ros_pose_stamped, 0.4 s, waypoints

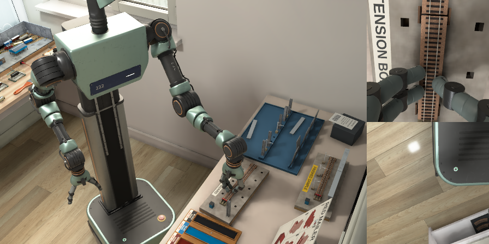R 99 -241 670, 0 0 -100, -1 100 0, 126, tips 0 -75 146, 12 74 147, -12 74 147. L 588 229 830, -1 -1 -100, 94 33 -2, 7, tips 0 13 146, 12 -11 147, -12 -11 147. Base. Camera 1432 -544 2139, -64 42 -64, 57 82 -4
right_pose: {position: {x: 0.0988, y: -0.2409, z: 0.6698}, orientation: {x: 0.004, y: -1.000, z: 0.001, w: 0.002}}
right_gripper: {position: 0.1261}
right_thumb: {thumb_x: 0.0000, thumb_y: -0.0749, thumb_z: 0.1456}
right_index: {index_x: 0.0115, index_y: 0.0736, index_z: 0.1467}
right_middle: {middle_x: -0.0115, middle_y: 0.0736, middle_z: 0.1467}
left_pose: {position: {x: 0.5883, y: 0.2289, z: 0.8299}, orientation: {x: -0.579, y: -0.815, z: 0.008, w: 0.002}}
left_gripper: {position: 0.0072}
left_thumb: {thumb_x: 0.0000, thumb_y: 0.0132, thumb_z: 0.1460}
left_index: {index_x: 0.0115, index_y: -0.0110, index_z: 0.1472}
left_middle: {middle_x: -0.0115, middle_y: -0.0111, middle_z: 0.1474}
base: {forward: 0.0000, left: 0.0000, turn_left: 0.000}

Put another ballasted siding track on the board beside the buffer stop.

right_pose: {position: {x: 0.0990, y: -0.2410, z: 0.6697}, orientation: {x: 0.004, y: -1.000, z: 0.001, w: 0.002}}
left_pose: {position: {x: 0.5883, y: 0.2293, z: 0.8242}, orientation: {x: -0.579, y: -0.815, z: 0.014, w: 0.004}}
left_gripper: {position: 0.0000}
left_thumb: {thumb_x: 0.0000, thumb_y: -0.0011, thumb_z: 0.1393}
left_index: {index_x: 0.0115, index_y: 0.0007, index_z: 0.1424}
left_middle: {middle_x: -0.0115, middle_y: 0.0008, middle_z: 0.1419}
base: {forward: 0.0000, left: 0.0001, turn_left: 0.000}
